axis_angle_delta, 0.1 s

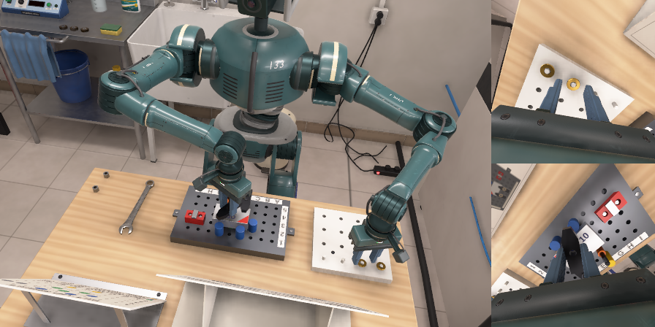R 417 -9 99, 1 0 -100, -55 -84 -1, 25. L 461 365 33, 0 0 -100, 30 -95 0, 38. Base. Camera 1059 107 874, -72 -9 -68, -16 99 5

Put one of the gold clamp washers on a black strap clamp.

right position: -3.7 -1.1 0.9; rotation: -0.02 0.02 1.00 17.6; gripper: 0.0
left position: 0.0 0.0 0.0
